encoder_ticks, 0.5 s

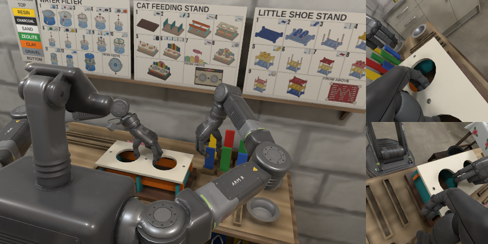R joints 101 41 -76 74 109 -104 -81, 531 -248 960, 14 -25 -96, -48 83 -29, 28, tips 15 25 125, 24 68 125, 6 68 126, -10 40 66, -21 39 59. L joints 98 28 -85 92 108 -62 -29, 482 -8 906, -2 0 -100, 0 100 0, 51, tips 15 -13 124, 23 -78 126, 6 -78 125, -10 -43 56, -22 -42 51. Torso joints 201. Base. Camera -284 -342 1510, 86 22 -47, 26 -96 3
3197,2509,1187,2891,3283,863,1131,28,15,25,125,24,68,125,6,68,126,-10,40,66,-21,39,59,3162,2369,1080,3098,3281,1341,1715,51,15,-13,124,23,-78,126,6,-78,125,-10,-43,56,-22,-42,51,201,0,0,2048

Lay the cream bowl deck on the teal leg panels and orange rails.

3197,2509,1187,2891,3283,863,1131,28,15,25,125,24,68,125,6,68,126,-10,40,66,-22,40,59,3152,2370,1077,3099,3273,1348,1712,36,16,-34,121,22,-68,124,6,-68,123,-10,-43,56,-22,-42,51,201,0,0,2048
